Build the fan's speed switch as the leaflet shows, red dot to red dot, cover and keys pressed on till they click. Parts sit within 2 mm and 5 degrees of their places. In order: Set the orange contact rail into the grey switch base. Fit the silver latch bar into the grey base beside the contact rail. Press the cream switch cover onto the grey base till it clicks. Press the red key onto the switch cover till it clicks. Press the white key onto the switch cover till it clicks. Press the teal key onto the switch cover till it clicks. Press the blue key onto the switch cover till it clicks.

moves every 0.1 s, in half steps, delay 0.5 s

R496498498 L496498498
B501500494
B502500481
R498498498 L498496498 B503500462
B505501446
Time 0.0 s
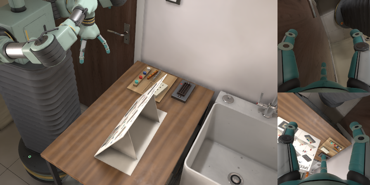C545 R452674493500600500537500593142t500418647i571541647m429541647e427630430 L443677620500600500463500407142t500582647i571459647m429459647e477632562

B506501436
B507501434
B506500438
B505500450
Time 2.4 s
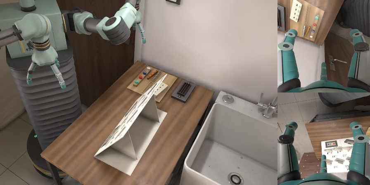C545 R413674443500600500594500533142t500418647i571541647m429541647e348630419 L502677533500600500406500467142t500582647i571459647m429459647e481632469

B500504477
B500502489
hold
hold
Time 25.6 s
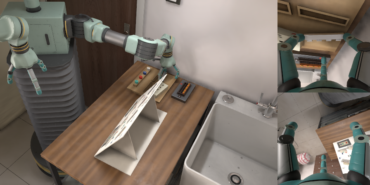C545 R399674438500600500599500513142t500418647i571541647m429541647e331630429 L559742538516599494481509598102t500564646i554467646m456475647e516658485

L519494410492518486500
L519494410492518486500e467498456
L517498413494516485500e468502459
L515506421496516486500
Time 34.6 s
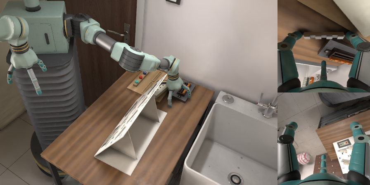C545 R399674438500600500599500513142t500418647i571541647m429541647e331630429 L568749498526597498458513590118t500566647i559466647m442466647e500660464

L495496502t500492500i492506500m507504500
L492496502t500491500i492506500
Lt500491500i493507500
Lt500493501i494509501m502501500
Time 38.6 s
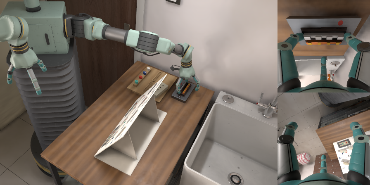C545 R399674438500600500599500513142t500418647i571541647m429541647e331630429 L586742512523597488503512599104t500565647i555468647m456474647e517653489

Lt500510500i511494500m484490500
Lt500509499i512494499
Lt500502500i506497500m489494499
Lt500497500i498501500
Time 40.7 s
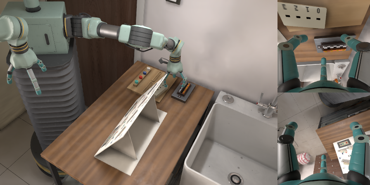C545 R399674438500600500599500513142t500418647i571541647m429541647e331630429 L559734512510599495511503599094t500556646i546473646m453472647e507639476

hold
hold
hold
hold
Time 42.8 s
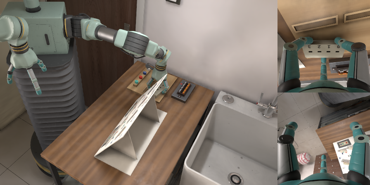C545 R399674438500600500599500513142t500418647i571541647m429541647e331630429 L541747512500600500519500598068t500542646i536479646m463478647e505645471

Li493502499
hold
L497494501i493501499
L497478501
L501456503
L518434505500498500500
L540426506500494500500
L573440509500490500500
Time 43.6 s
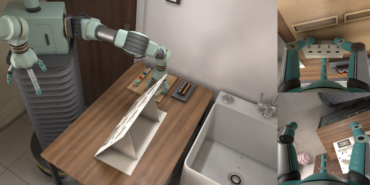C545 R399674438500600500599500513142t500418647i571541647m429541647e331630429 L541747512500600500519500598063t500539646i533482646m464479646e505645471

L597464511500486500500i492500498m509507498
L614486514500484500500e547540547
L618496514501482498500i493503498m510506498e550548553
L612500513501482498500
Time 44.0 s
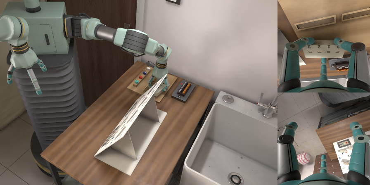C545 R399674438500600500599500513142t500418647i571541647m429541647e331630429 L542742512500600500518500598063t500539646i533482646m464479646e503641471

L602502511499484497500
L577512509499488497500
L552518506
L526516503
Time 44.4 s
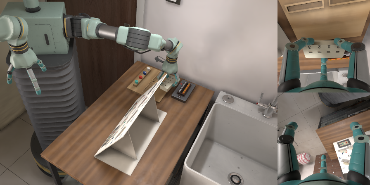C545 R399674438500600500599500513142t500418647i571541647m429541647e331630429 L560734514500600501510499599063t500539646i532481646m463480647e510644479

hold
hold
hold
hold
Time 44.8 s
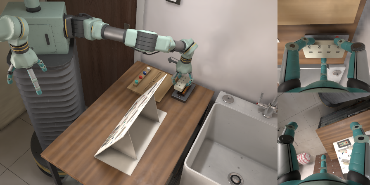C545 R399674438500600500599500513142t500418647i571541647m429541647e331630429 L575735516500600501502499600063t500539646i533483646m463479647e516651487

L495502502498500495500
L493508501498500487500
L489512499496500482500
L488512500497500480500
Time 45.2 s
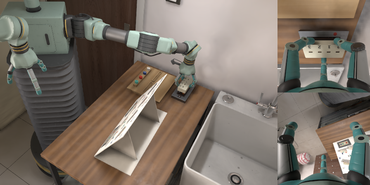C545 R399674438500600500599500513142t500418647i571541647m429541647e330630429 L579738516501600501501499600063t500539646i533483646m463479647e518654489

L488512500497498485500
L492514502
L498510499
L503506499
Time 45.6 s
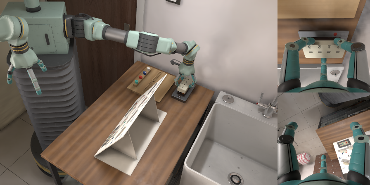C545 R399674438500600500599500513142t500418647i571541647m429541647e331630429 L579739516503600500501500600062t500539646i533483646m463479647e517654488

L506500497503500504500
L504498497506500510500
L504496497508500514500
L503496499508500514500i493500499
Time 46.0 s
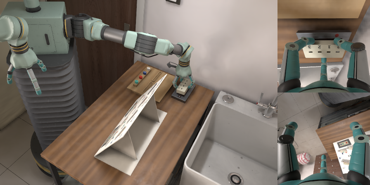C545 R399674438500600500599500513142t500418647i571541647m429541647e331630429 L578742516513599499500501600062t500539646i533483646m463479647e515653485

L503496504
L501498507502500505500
L501500510496500503500
L500502509493500505500
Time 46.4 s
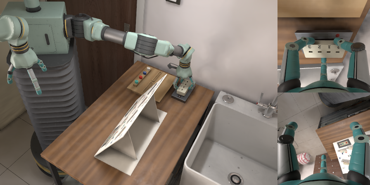C545 R399674438500600500599500513142t500418647i571541647m429541647e331630429 L579743515511599500500500600062t500539646i533483646m464479647e516655485

L497504505
L496504503
hold
L497498501498500499500
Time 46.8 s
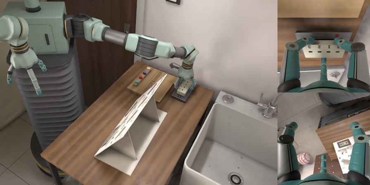C545 R399674438500600500599500513142t500418647i571541647m429541647e331630429 L579743515504600504500496600062t500539646i533483646m464479647e517658487

hold
hold
hold
L497498501t500489498i483505496m519512495
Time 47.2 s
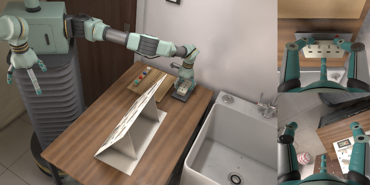C545 R399674438500600500599500513142t500418647i571541647m429541647e331630429 L579744516502600501500499600062t500539646i533483646m464479647e518658490

L497502501t500479493i472512489m530518488
L497510501t500474490i466515484m537522482
L497518501i469512485
L497524501t500474490i471508487m540525480
L497530501t500475491i472505489m538525482
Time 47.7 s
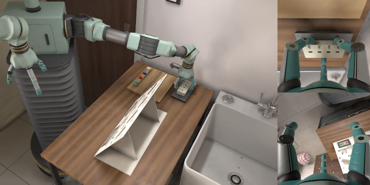C545 R399674438500600500599500513142t500418647i571541647m429541647e331630429 L579744516502600500500500600062t500538646i533483646m464479647e518658490

L498530499i474510487m539523482
hold
hold
Li478505489
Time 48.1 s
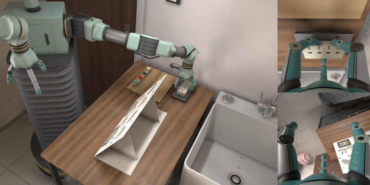C545 R399674438500600500599500513142t500418647i571541647m429541647e331630429 L579745516503600500500500600053t500534644i526490643m464479646e518659490

hold
L499522497t500484495i484505493m530519490
L499512497t500494499i494501498m511507499
L499502497t500501500i500499500m500500501
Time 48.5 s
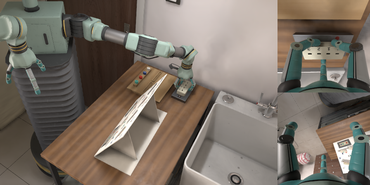C545 R398674438500600500599500513142t500418647i571541647m429541647e331630429 L579746516504600500499500600048t500531644i522496641m464477645e518660490

L499500497t500502500i502498501m499499501
Lt500503500i503498500m498499500
L499498497t500504500i503497500m498498500
Lt500512502i517486503m492497500
Lt500514502i520480504m494498500
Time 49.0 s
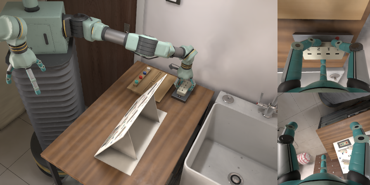C545 R398674438500600500599500513142t500418647i571541647m429541647e331630429 L579746516505600500499500600048t500531644i522497641m463477645e518660490

Lt500514503i517481504m497500501
L498492503t500505501i505492502m502502501
L496474503t500499501m504503501
L491452504500498500500t500496500i496502500e495470493
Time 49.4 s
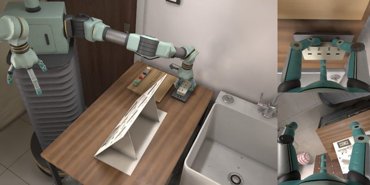C545 R399674438500600500599500513142t500418647i571541647m429541647e331630429 L579746516502600500499500600057t500536644i526495642m460475646e518660490

L467440509500492500500t500488500i489506500m509506500e485448478
L436440519500484500500t500488500m510506500e475438463
L405458529500478500500t500488500i489506500m511506500
L386476535499474502500t500487500i489506500m511506500
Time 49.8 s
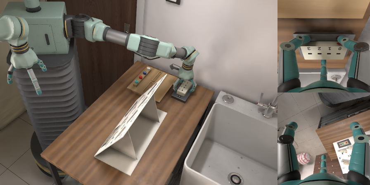C545 R399674438500600500599500513142t500418647i571541647m429541647e331630429 L579746516502600500500500600085t500550647i543476646m456474646e518660490

L377490539499472502500t500487500i489506500m511506500
L374496540499470502500t500498499i498501499m502502499
L375496542501470503500t500490496i487507495m513508495
L374498541501470503500t500497500i497502500m504502500
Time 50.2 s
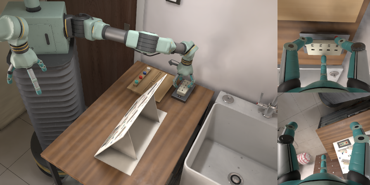C545 R399674438500600500599500513142t500418647i571541647m429541647e331630429 L573737518502600500494500600061t500538647i533481647m466480647e515649484

L374498541501472503500
L374498540499472502500t500496499i495503498m506503498
L380500538499472502500t500482491i478513487m523513487e496488500
L391506535501474503500t500501501i501499501m499500501e502494505
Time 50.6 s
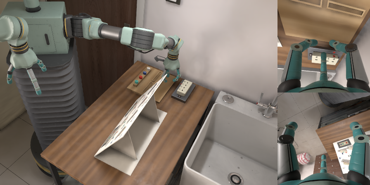C545 R399674438500600500599500513142t500418647i571541647m429541647e331630429 L555735523502600500480501598039t500526647i524486647m475486647e510644479

L415518528501480503500e506508506
L441526519501488503500t500511505
L468522512499494502500
hold
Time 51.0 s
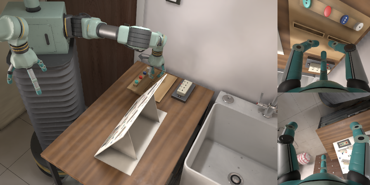C545 R399674438500600500599500513142t500418647i571541647m429541647e331630429 L531735530502600500461501592022t500520645i517491644m484490645e507639476

hold
hold
L499506502
L499514502
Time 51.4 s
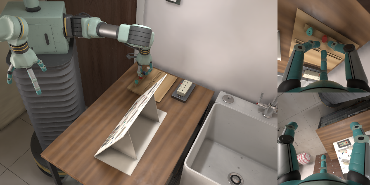C545 R399674438500600500599500513142t500418647i571541647m429541647e331630429 L518738534501600500451500587026t500522647i518489646m482490646e508640477

L499520502
L499520502t500495500i497502500m504502500
L499516502t500489500i490506500m509505500
L497512501t500495498i495503498m506503497
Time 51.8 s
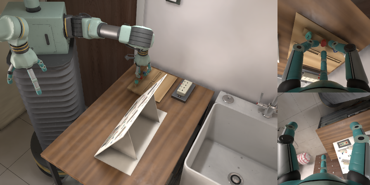C545 R399674438500600500599500513142t500418647i571541647m429541647e331630429 L517740535500600500450500587030t500523647i520488646m480489647e509641478

Lt500497500i498501500m503501500
Lt500497499i497502499m503502499
Lt500490497i490506496m510506496
Lt500487494i484509492m516509492
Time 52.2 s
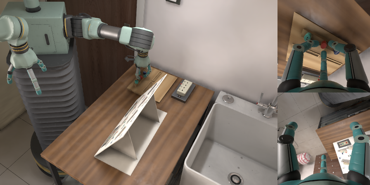C545 R399674438500600500599500513142t500418647i571541647m429541647e331630429 L517743535500600500451500587028t500522647i520489646m481489647e510644478

Li486508492m514508492
Lt500488494i485509492m514507492
Lt500487493i483510490m516508490
Lt500485492i482511488m518509489
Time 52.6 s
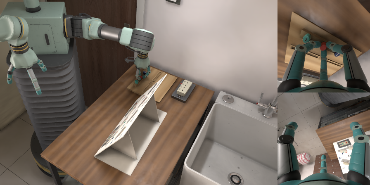C545 R399674438500600500599500513142t500418647i571541647m429541647e331630429 L517745535500600500451500587015t500515647i514492646m486492646e510645478

Li481512488
Lt500485492
L497490501m518509489
L497480501
L499474502t500487493i484510490m516508491
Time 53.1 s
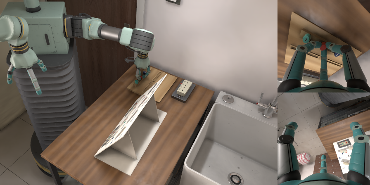C545 R399674438500600500599500513142t500418647i571541647m429541647e331630429 L517745535500600500450500587013t500514646i513492646m488494646e510645478

L499468502t500489495i486508492m513506493
L499458502
L506446501i486509492
L537444496
L575452489
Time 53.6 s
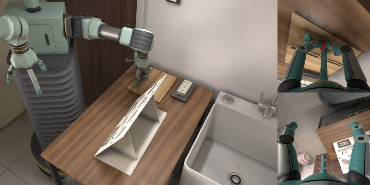C545 R399674438500600500599500513142t500418647i571541647m429541647e331630429 L517744535500600500451500587012t500514646i513492646m488494646e510645478

L607470485e498494499
L623484482502500501500e509512508
L630494481
L631496480
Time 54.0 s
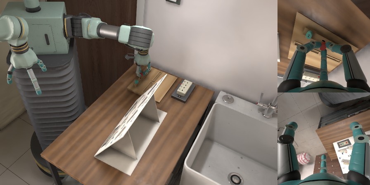C545 R399674438500600500599500513142t500418647i571541647m429541647e331630429 L518736534500600500450500587013t500514646i514492646m488493646e507639477

L629498479
L627496478t500488494i485510491m514506492
L628496480t500487493i483511490m516507491
L628496480t500485492i481512488m518508489
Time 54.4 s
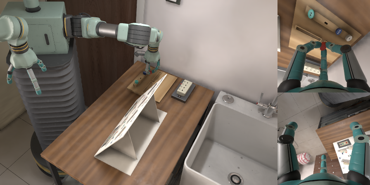C545 R399674438500600500599500513142t500418647i571541647m429541647e331630429 L536731532499600500451500587013t500514646i514492646m488493646e508639478

L625498481m518509489
L619502480498502499500i480512487
L596510485
L568516490
